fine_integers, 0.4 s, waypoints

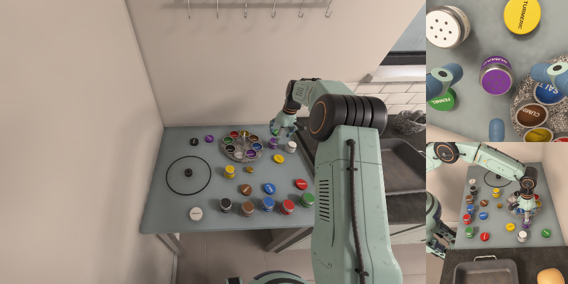R 620 -148 106, -1 0 -100, 0 100 0, 74, tips 0 -46 146, 39 22 147, -39 22 147. Base. Camera 50 207 692, 68 -2 -74, -3 -100 0
62034,-14759,10634,5,-31341,5,7433,0,-4559,14649,3907,2222,14654,-3909,2221,14655,0,0,0

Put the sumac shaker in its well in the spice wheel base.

63672,-14220,8525,3,-31426,0,7516,0,-4540,14648,3948,2227,14659,-3949,2226,14659,-15,-2,-1
